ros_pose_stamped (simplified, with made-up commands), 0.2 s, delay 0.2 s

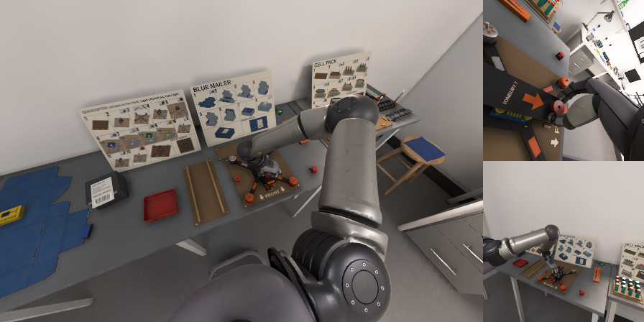R 394 -265 72, 0 0 -100, -41 -91 0, 31, tips 13 17 104, 20 61 105, 6 61 105, -8 34 55. Base. Head -22 55. Camera 118 -29 665, 53 -21 -82, -38 -93 0
pose: {position: {x: 0.3940, y: -0.2649, z: 0.0722}, orientation: {x: 0.978, y: -0.208, z: 0.001, w: 0.002}}
gripper: {position: 0.0313}
thumb: {thumb_x: 0.0127, thumb_y: 0.0173, thumb_z: 0.1044}
index: {index_x: 0.0198, index_y: 0.0611, index_z: 0.1053}
middle: {middle_x: 0.0055, middle_y: 0.0612, middle_z: 0.1050}
ring: {ring_x: -0.0082, ring_y: 0.0340, ring_z: 0.0552}
base: {forward: 0.0000, left: 0.0000, turn_left: 0.000}
head: {pan: -0.385, tilt: 0.961}

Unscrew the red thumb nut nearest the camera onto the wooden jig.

pose: {position: {x: 0.3937, y: -0.2624, z: 0.0724}, orientation: {x: 0.709, y: -0.706, z: 0.001, w: 0.002}}
gripper: {position: 0.0310}
thumb: {thumb_x: 0.0128, thumb_y: 0.0176, thumb_z: 0.1043}
index: {index_x: 0.0195, index_y: 0.0618, index_z: 0.1050}
middle: {middle_x: 0.0055, middle_y: 0.0617, middle_z: 0.1050}
ring: {ring_x: -0.0080, ring_y: 0.0341, ring_z: 0.0547}
base: {forward: 0.0001, left: 0.0001, turn_left: 0.000}
